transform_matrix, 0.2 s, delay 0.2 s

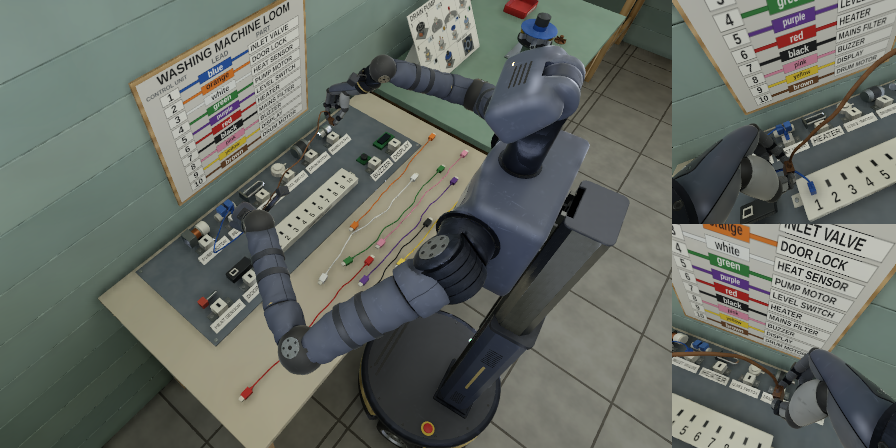R 604 -198 265, 4 37 -93, 99 -14 -2, 6, tips 15 31 124, 16 60 126, 7 45 63, -10 43 56, -22 42 51. L 601 172 155, -1 -37 -93, -100 9 -2, 5, tips 15 -33 124, 16 -62 125, 7 -45 63, -10 -43 56, -22 -42 51. Base. Camera 33 695 1194, 30 -50 -81, -84 -55 3
right matrix: 0.138 0.990 0.037 0.604 0.918 -0.142 0.369 -0.198 0.371 -0.017 -0.929 0.265; gripper: 0.006; thumb: 0.015 0.031 0.124; index: 0.016 0.060 0.126; middle: 0.007 0.045 0.063; ring: -0.010 0.043 0.056; little: -0.022 0.042 0.051
left matrix: -0.094 -0.996 -0.013 0.601 -0.926 0.092 -0.366 0.172 0.365 -0.023 -0.931 0.155; gripper: 0.005; thumb: 0.015 -0.033 0.124; index: 0.016 -0.062 0.125; middle: 0.007 -0.045 0.063; ring: -0.010 -0.043 0.056; little: -0.022 -0.042 0.051
base: 0.000 0.000 0.000

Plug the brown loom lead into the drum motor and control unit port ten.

right matrix: 0.136 0.990 0.042 0.598 0.919 -0.142 0.368 -0.195 0.370 -0.011 -0.929 0.267; gripper: 0.000; thumb: 0.016 0.040 0.122; index: 0.017 0.052 0.123; little: -0.021 0.042 0.051
left matrix: -0.095 -0.995 -0.007 0.597 -0.926 0.091 -0.367 0.174 0.366 -0.028 -0.930 0.158; gripper: 0.000; thumb: 0.016 -0.042 0.122; index: 0.017 -0.053 0.123; middle: 0.007 -0.044 0.063; ring: -0.011 -0.043 0.056; little: -0.021 -0.041 0.051
base: 0.007 0.000 -0.010
